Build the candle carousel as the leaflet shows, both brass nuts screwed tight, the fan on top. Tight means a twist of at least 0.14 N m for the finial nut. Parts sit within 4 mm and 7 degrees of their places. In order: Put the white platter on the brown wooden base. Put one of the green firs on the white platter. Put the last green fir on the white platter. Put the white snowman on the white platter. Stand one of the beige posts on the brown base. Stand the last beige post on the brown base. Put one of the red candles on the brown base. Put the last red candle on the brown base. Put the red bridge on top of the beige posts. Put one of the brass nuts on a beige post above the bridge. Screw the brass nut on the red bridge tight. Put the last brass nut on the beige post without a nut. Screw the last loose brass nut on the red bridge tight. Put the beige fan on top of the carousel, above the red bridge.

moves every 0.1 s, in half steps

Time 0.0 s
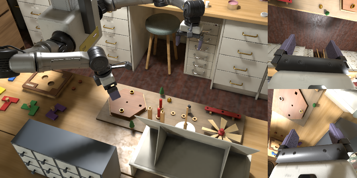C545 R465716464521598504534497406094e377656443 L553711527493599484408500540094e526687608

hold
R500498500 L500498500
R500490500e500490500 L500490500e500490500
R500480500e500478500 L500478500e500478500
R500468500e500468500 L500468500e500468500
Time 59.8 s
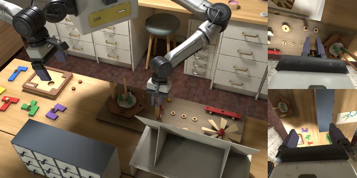C545 R424658434519598490466497406094e343599474 L510741466489595471407500537016e580671522

L442486581
L439490582
L439492582500502500500
L443500579e482528491
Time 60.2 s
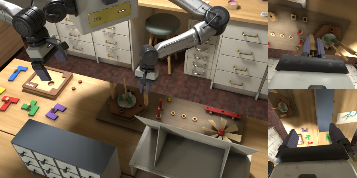C545 R424658434519598490466497406094e343599474 L498739483489595471407501537016e579675523

L448510570e478532490
L462516550e479530492
L483520523
L496518505
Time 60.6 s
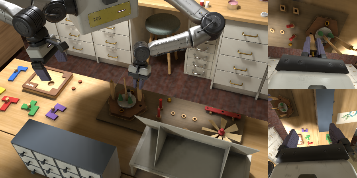C545 R424658434519598490466497406094e344598474 L492742492489595471407501537016e575680521

L500512500
hold
L501502498
hold
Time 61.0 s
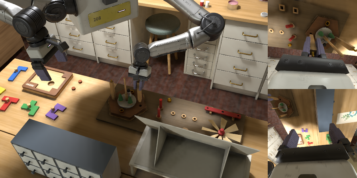C545 R424658434519598490466497406094e343598474 L492743492489595471407500537016e575681522

hold
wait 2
L502522501
L502542501502500501500
L500540500
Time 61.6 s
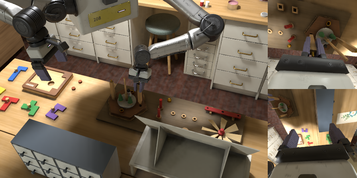C545 R424658434519598490466497406094e343599474 L492748492489595472407500537016e574684523

L500522500
L500512500
L502508501
L500506500
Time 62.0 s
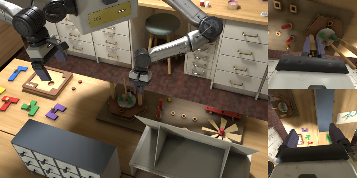C545 R424658434519598490466497406094e343599474 L492751492489595472407500537016e574686523

L500508500
L500512500e497500497
L500514500
L500514500
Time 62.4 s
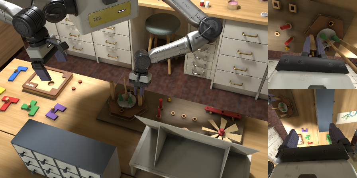C545 R424658434519598490466497406094e343599474 L492753492489595472407500537016e573687523

L500514500
L500508500
hold
hold
L500504500500500500519
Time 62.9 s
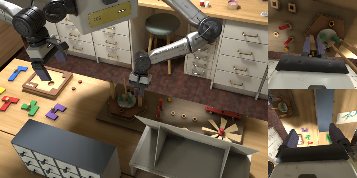C545 R424658434519598490466497406094e343598474 L492755492489595472407500537016e573688523

hold
hold
hold
hold
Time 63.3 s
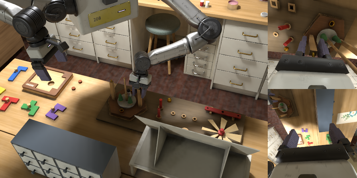C545 R424658434519598490466497406094e343599474 L492755492489595472407500537035e573688524

hold
L502484505
L507460511
L511446521500496500500
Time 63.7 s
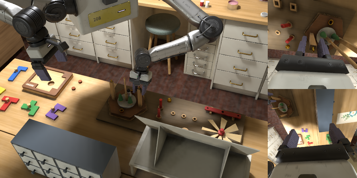C545 R424658434519598490466497406094e343599474 L493750493489595472407500537035e574686524

L518452532502492501500
L529466537503486499500e529484526
L544480530503480499500e534482534
L555498508504474500500
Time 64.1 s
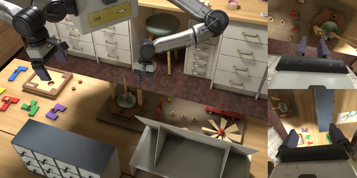C545 R424658434519598490466497406094e343599474 L500744500492596472403500526035e580682529

L564518477506470500500
L558536447504466500500
L551550427504464500500e494510498
L539560420503466499500
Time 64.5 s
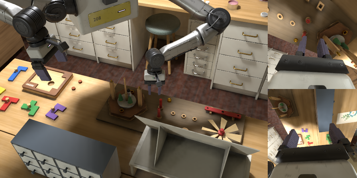C545 R424658434519598490466497406094e343599474 L511751490498597475400499504035e583683534

L532564420503466497500
L522558442503472499500
L510542467500486500500
L504524489
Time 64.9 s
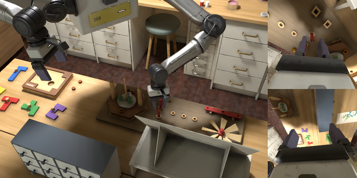C545 R424658434519598490466497406094e344598474 L516763478503597477401500486035e578688531

L500512496
hold
L500502500
L499502502
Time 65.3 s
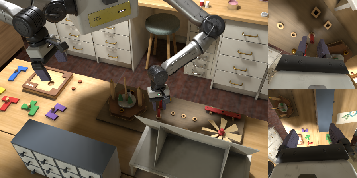C545 R424658434519598490466497406094e343599474 L516764477503597476401500486035e578689530

hold
hold
hold
L502524494500498500500
L502544488e484518492
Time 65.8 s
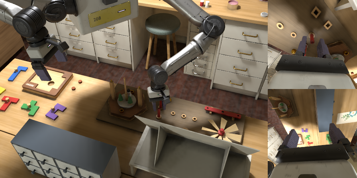C545 R424658434519598490466497406094e343599474 L516765477503597476401500485035e577690531

L500544489
L501528492
L503516497
hold
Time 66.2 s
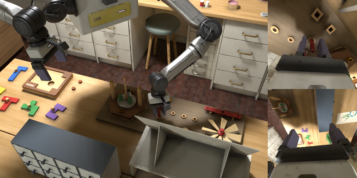C545 R424658434519598490466497406094e344599474 L516773475504597476401500485035e575693530

hold
hold
L500498500500500500475
hold
L500500500
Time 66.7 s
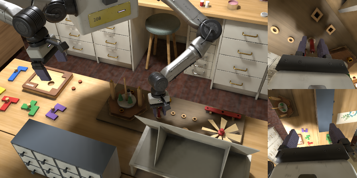C545 R424658434519598490466497406094e344599474 L516772475504597476401500485035e575693529

hold
hold
hold
hold
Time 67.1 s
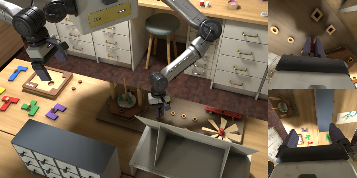C545 R424658434519598490466497406094e344599474 L516772475504597476401500485014e575693529

hold
L500496500
L500478500501500498496
L500458500
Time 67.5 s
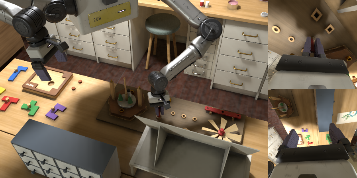C545 R424658434519598490466497406094e343599474 L516769475504597476401501485014e575693529

L500452500500500500500
L498456499
L484464496
L462470492e485490473
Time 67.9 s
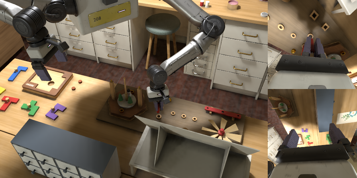C545 R424658434519598490466497406094e343599474 L514761475504597476401500485014e577689529

L434476488e463500456
L412480484e446510445
L401488486e434518443
L399490490
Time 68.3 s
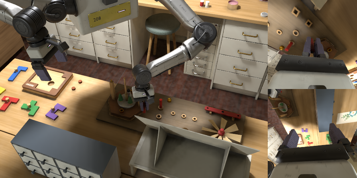C545 R424658434519598490466497406094e344599474 L495757472504597476401500485014e567690518

L400490505
L403488519
L410484530
L421480534
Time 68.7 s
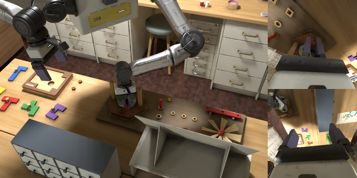C545 R424658434519598490466497406094e344599474 L476754476504597476401500485014e553695511

L444486535
L466498532
L487510518
L495514507
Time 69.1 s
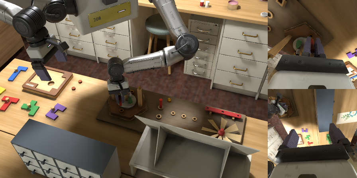C545 R424658434519598490466497406094e344599474 L469754481504597476401500485014e547698509

L502512501
L502508501e499496497
hold
L500502500
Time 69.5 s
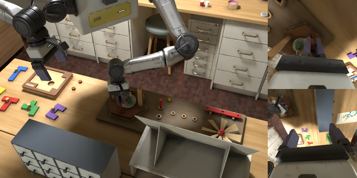C545 R424658434519598490466497406094e343599474 L469756482504597476401500485014e547698509

L500502500
hold
hold
hold
L499522502
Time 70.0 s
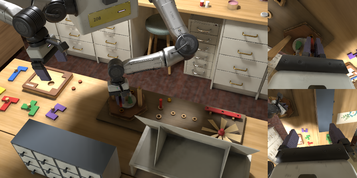C545 R424658434519598490466497406094e344599474 L469756482504597476401500485014e547698509

L501540503
L501538503
L503522499
L500512500
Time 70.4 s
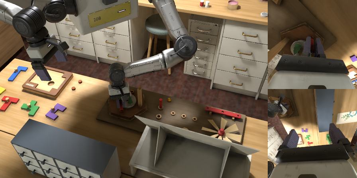C545 R424658434519598490466497406094e344599474 L470763482504597476401500485014e546701511

L500506500
L500506500
L500508500
L500510500
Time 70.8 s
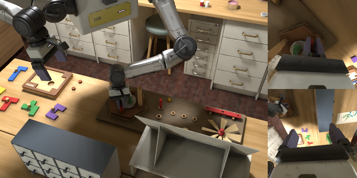C545 R424658434519598490466497406094e344599474 L470764482504597476401500485014e546702511

L500512500
L500512500
L500512500
hold
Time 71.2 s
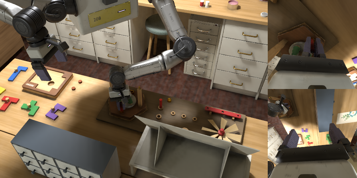C545 R424658434519598490466497406094e344599474 L470766482504597476401500485014e545703512

L500504500
L500504500498500499500
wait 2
L501504498500500500521
hold
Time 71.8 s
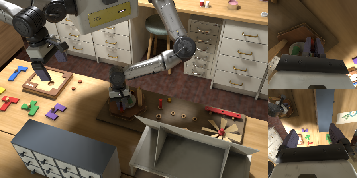C545 R424658434519598490466497406094e344599474 L470766482504597476401500485014e545703512

hold
hold
hold
hold
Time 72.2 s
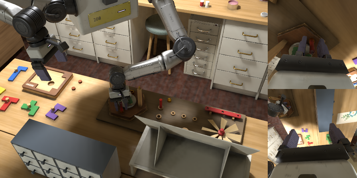C545 R424658434519598490466497406094e343599474 L470767482504597476401501485035e545703512

L500496500
L500472500
L501446498
L506438489
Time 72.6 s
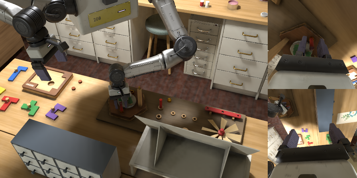C545 R424658434519598490466497406094e343599474 L470761482504597476401500485035e546701511

L515446482e520464486
L530460482e530466494
L547472488502502501500e545470506
L571486499504504501500e564474524
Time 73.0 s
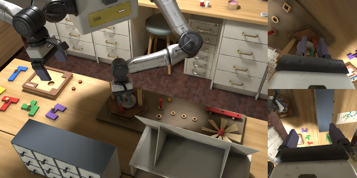C545 R424658434519598490466497406094e343599474 L476752478504597476401500486035e552694510

L591494509504506500500e578472538
L602500513504508500500e583468546
L599500514504508500500
L595500519506508500500
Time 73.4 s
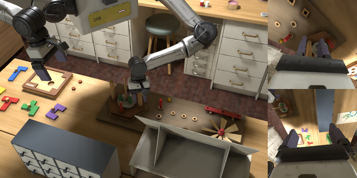C545 R424658434519598490466497406094e343599474 L496751481503598479400501491035e569688519

L590506528508510501500
L581522541508512501500
L569536554509512499500e548490561
L554546556509510499500e536498552
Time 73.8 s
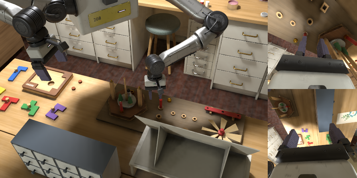C545 R424658434519598490466497406094e343599474 L511754487501599484400500498035e581684532

L542546548506508500500e524504543
L524538528504506501500
L508524507
L501514498
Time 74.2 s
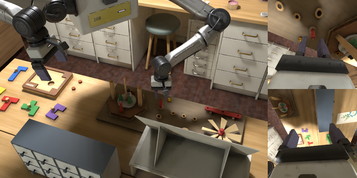C545 R424658434519598490466497406094e343599474 L519763495500599488400500503035e584686538

L498508499
hold
hold
hold
L500502500
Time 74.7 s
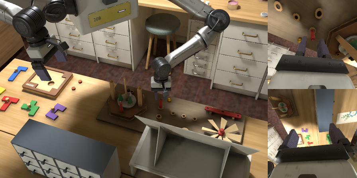C545 R424658434519598490466497406094e344599474 L519764495500599488400500503035e584686538

hold
hold
hold
L502522494
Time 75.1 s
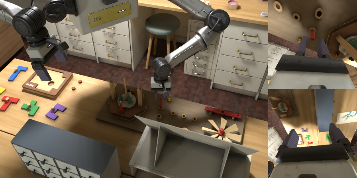C545 R424658434519598490466497406094e344599474 L519765495500599488400500503035e584686538

L502544490
L501544492
L500530496
L501514498
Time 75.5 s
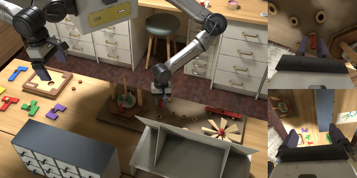C545 R424658434519598490466497406094e344599474 L519773493500599488400500503035e581691538

hold
hold
L500500500501500498476
hold
hold
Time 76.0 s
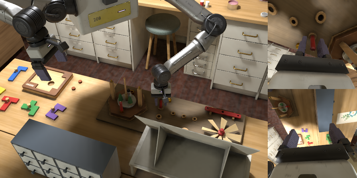C545 R424658434519598490466497406094e344599474 L519773493500599488400501503035e581691537

hold
hold
hold
hold
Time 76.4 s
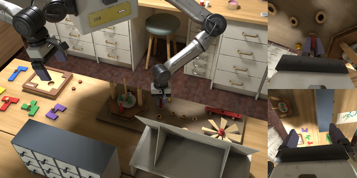C545 R424658434519598490466497406094e344599474 L519773493500599488400501503014e581691537

hold
L500496500
L500478500500498500496e508484497
L500458500e512474496
L503450499500500500500e513472499
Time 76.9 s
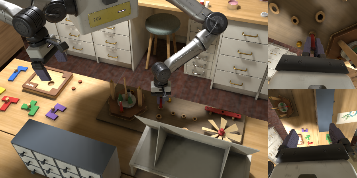C545 R424658434519598490466497406094e343599474 L519769493501599488400501502014e582688537

L497456501e511478500
L487468512e505488498
L470478527e499500497
L447482544e486516491
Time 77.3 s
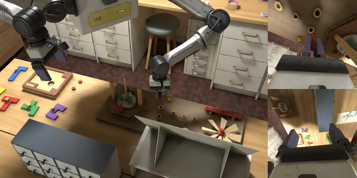C545 R424658434519598490466497406094e343599474 L516761496500599488400501503014e584686537

L425482553e475528482
L411482554e462538471
L409480549e453540465
L410478547e446542462
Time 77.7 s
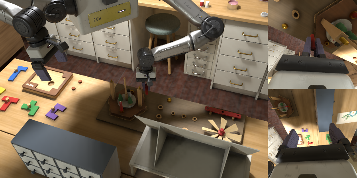C545 R424658434519598490466497406094e344599474 L499757507500599488400501503014e576693531

L414476547e439540462
L425484545e444538468
L441494538
L466508521
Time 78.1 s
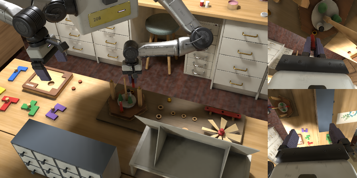C545 R424658434519598490466497406094e344599474 L483754516500599488400501503014e564701525

L488514508
L502514501
L503510499
hold
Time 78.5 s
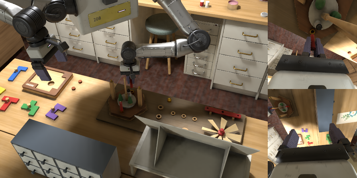C545 R424658434519598490466497406094e344599474 L482756517500599488400501503014e563703525

hold
L500500500
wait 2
L500520500
L498538499497500501500
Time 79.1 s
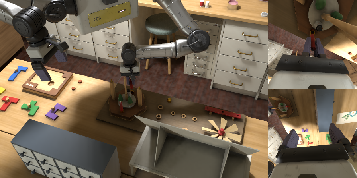C545 R424658434519598490466497406094e344599474 L482759517500599488400501503014e563703526

L497536501
L500520500
L501510498
L500508500
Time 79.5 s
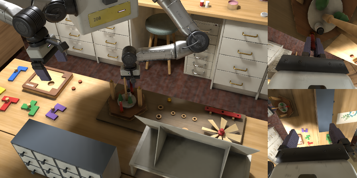C545 R424658434519598490466497406094e344599474 L482764517500599487400500503014e563706528

L500506500
L500508500
L500510500
L499512502
